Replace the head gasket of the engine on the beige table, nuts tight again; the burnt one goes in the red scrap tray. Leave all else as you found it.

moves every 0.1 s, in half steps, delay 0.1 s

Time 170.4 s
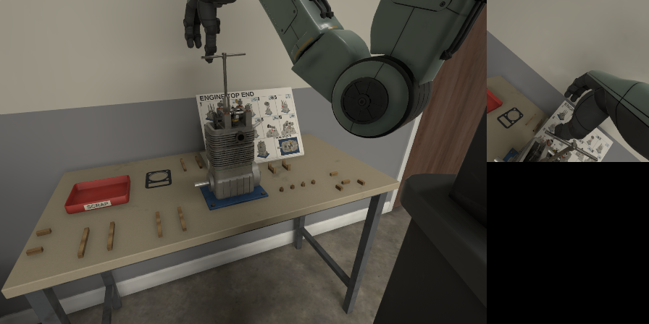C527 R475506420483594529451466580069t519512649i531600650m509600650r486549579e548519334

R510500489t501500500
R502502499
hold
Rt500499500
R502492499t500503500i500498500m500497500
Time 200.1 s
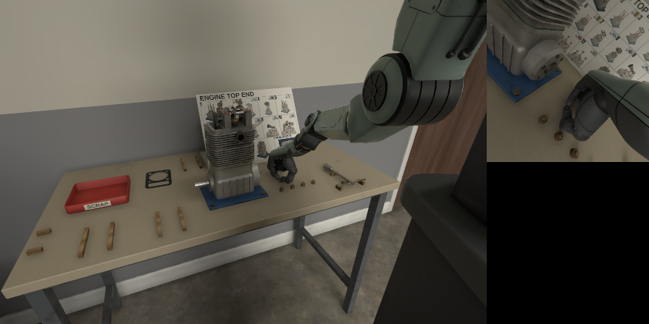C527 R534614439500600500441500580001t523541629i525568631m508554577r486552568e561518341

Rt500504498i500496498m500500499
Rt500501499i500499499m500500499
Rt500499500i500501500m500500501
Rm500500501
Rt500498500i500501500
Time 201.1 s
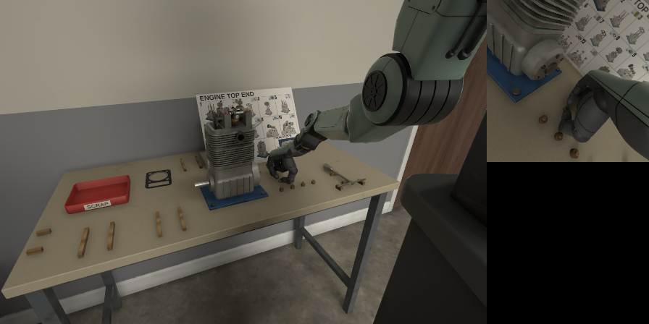C527 R533614439500600500441500580009t523536629i524575631m508552583r486550573e561518341

R500498500m500500505r500499505
R499490498
R499478498t499500500m500500502
R492452508503498501500
R486430519
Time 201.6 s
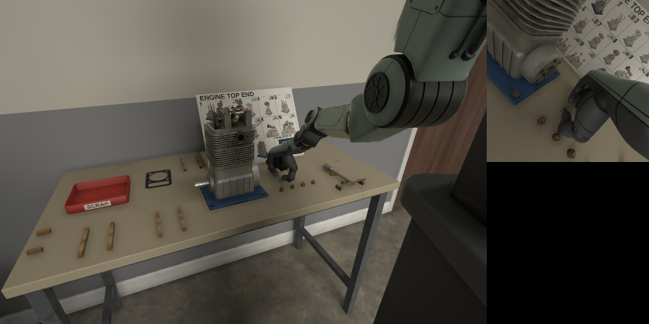C527 R533610439500600500440500580012t522534629i523578631m508552589r486548579e561519339

R478414529503498501500
R471406534503498501500
R469400533505498502500
R469398529505498502500
R470398522504498500500
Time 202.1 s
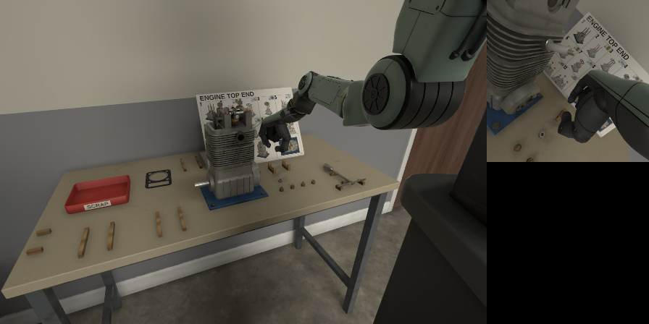C527 R526585447499600505439496579012t522534629i523578631m508552589r486548579e560519338

R470396517503500501500
R473394512503502501500
R476394506504502500500
R476394500505504502500
R473398494503506503500
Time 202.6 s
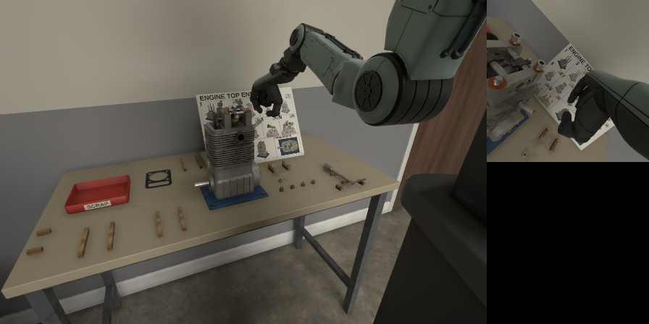C527 R518555450499600510440492579012t522534629i523578631m508552589r486548579e558518341

R460420489500514500500
R443446485497522499500
R420472482496530502500
R403488477495538504500
R407498462495542502500
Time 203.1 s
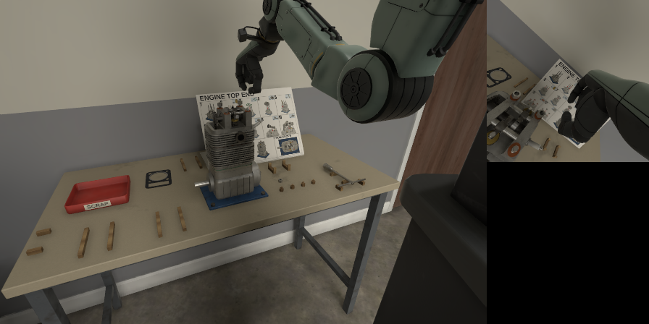C527 R505539447499600510455491589012t522534629i523578631m508552589r486548579e553517343

R420502446492542501500
R443508435490540502500
R466512436490536502500
R483518455492526501500
R492524477496512500500
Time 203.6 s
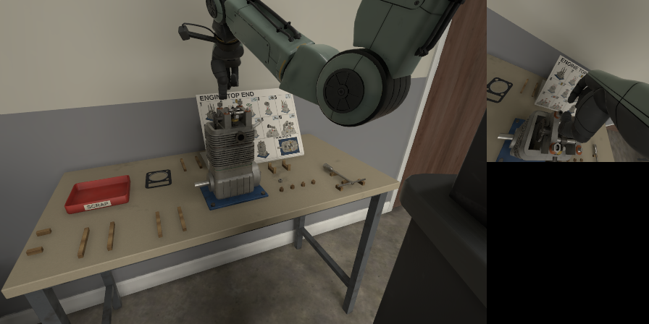C527 R486540431500600502495498600012t522534629i523578631m508552589r486548579e544517340

R499524492497504499500
R500518500
R500508500
hold
hold
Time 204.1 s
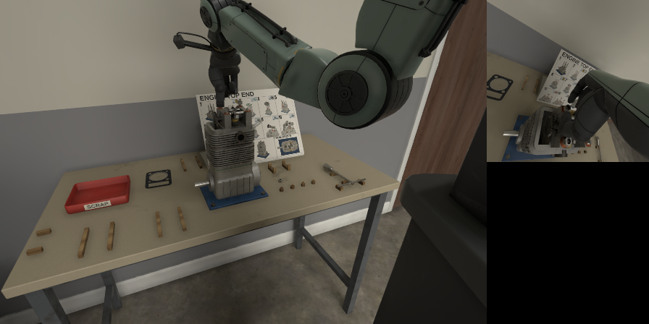C527 R485545429500600500498500600012t522534629i523578631m508552589r486548579e544517338

hold
Rt500502500i500498500
Rt500505500i500495500
Ri501495500
Ri501494500
Ri501494500
Rt500501500i500495500
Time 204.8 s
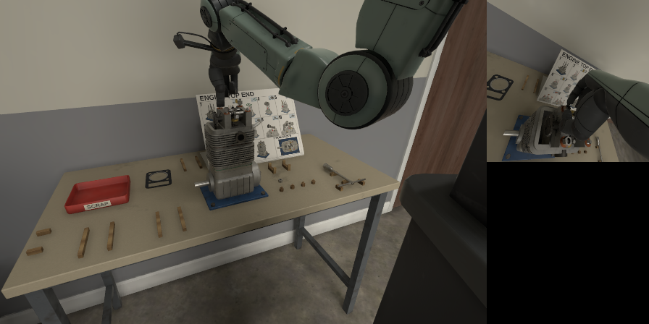C527 R485545429500600500498500600005t522539629i524574631m508552589r486548579e544517338

Rt500502500i500499500
Rt500503500i500500499
Rt500504500
Rt500500499i500497499
Rt501502498i501495498m500500498r500500498
Rt501502498i501494498m500499496r500500496
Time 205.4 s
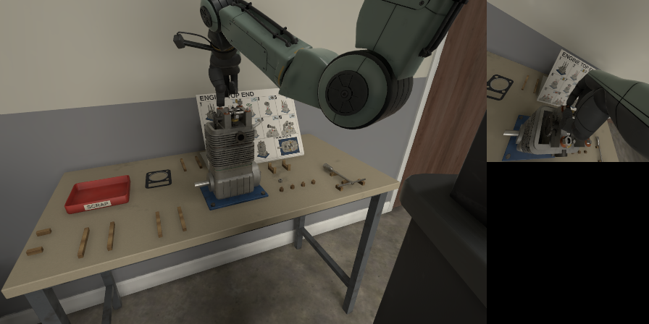C527 R485545429500600500498500600001t522542629i524571631m508552589r486548579e544517338

R500500500500496500500
R500500500500478500500t500503499i501495498m500500496r500500496
R500500500500456500500m500500496r500500497
R500500500500442500500m500500496r500501497
R500500500500436500500m500500496r500501497
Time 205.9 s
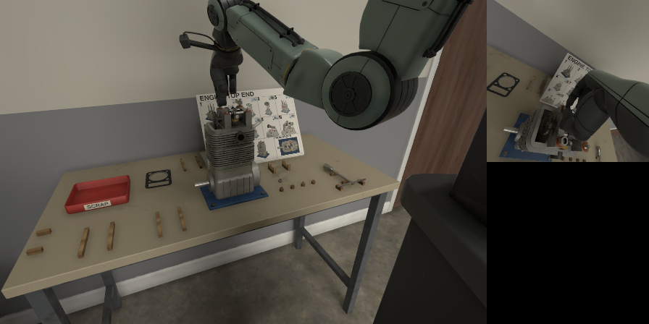C527 R485545429500600500481500598000t522542628i525569631m508552584r486548574e546518338

R498500501500434500500m500500496r500501497
R497500499500434500500m500500496r500501497
R497500499499432503500
R497502499499432503500t501503499m500501498r500501498
R499502498500430500500
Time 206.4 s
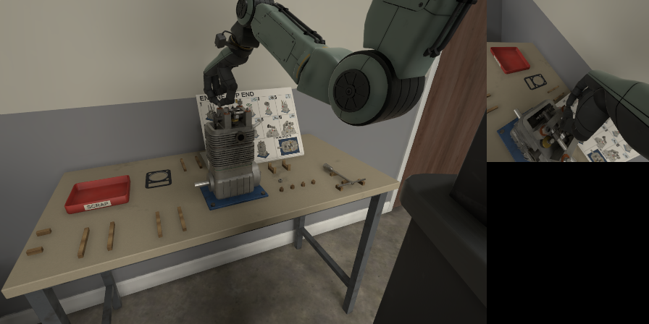C527 R485545430501600500431501572000t522542628i525569631m508552578r486550570e549517342

R497502499500426500500
R497502499498424501500m500501499r500501499
R499500498498434501500
R500496500500462500500
R500492500
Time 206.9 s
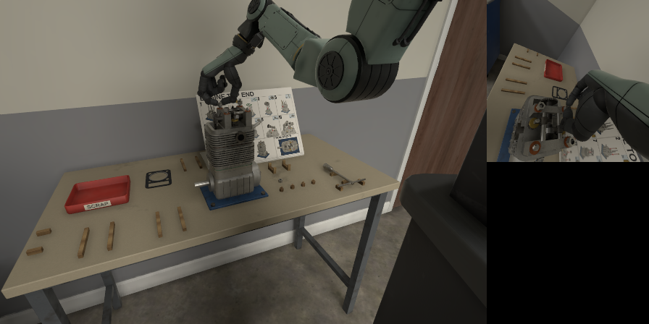C527 R484545430500600501400500506000t522542628i525569631m508554576r486552568e546512357

R501486497
R501484497
R500490500
Rt501505498i501495498
hold
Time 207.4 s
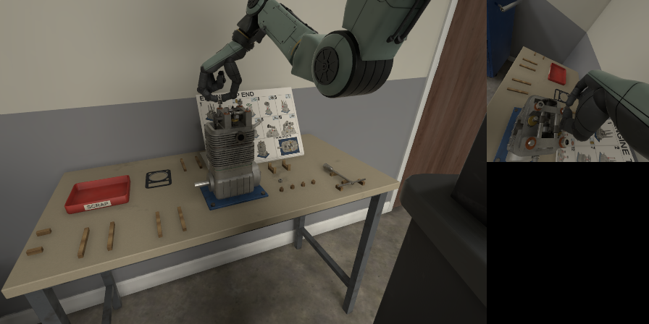C527 R484542429500600501400500501000t522541629i525568631m508554576r486552567e546511358

hold
R503488503
R508478509501506502500
R525480533505520507500
R546490554509532511500
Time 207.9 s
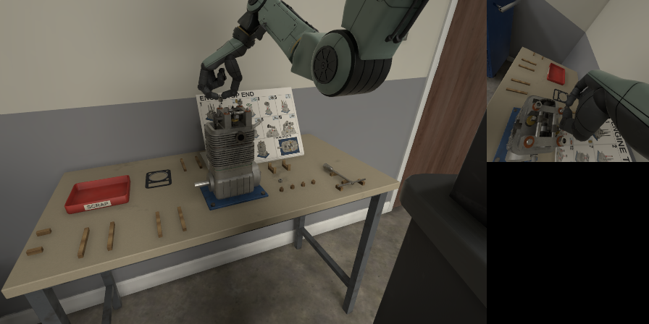C527 R485540430500600501400500503000t522541629i525568631m508554576r486552567e546511359

R564496566513540514500
R573502568515546515500
R573516562512542512500
R568534551508536508500
R557560536502530505500
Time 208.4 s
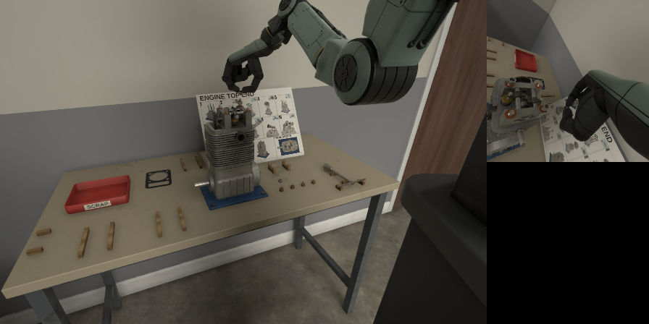C527 R501539448490599513409486538000t522541629i525568631m508554576r486552567e554514354

R549582522498524501500
R545594513495520498500
R544598507495518498500
R546598500495518498500
R546598491492518497500
